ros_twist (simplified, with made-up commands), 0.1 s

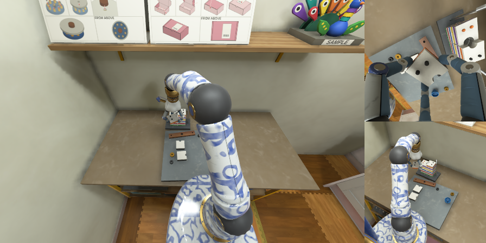R 524 215 228, 2 5 -100, 61 -80 -3, 62, tips 0 -36 146, 35 18 146, -36 20 146. Base. Camera 18 152 776, 66 1 -75, 1 -100 0

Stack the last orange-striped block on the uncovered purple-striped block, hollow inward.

twist: {linear: {x: 0.214, y: -0.018, z: 0.048}, angular: {x: -0.01, y: -0.01, z: -0.79}}
gripper: {position: 0.047}
thumb: {thumb_x: 0.000, thumb_y: 0.000, thumb_z: 0.000}
index: {index_x: 0.000, index_y: 0.000, index_z: 0.000}
middle: {middle_x: 0.000, middle_y: 0.000, middle_z: 0.000}
cmd_vel: {linear: {x: 0.000, y: 0.000}, angular: {z: 0.00}}
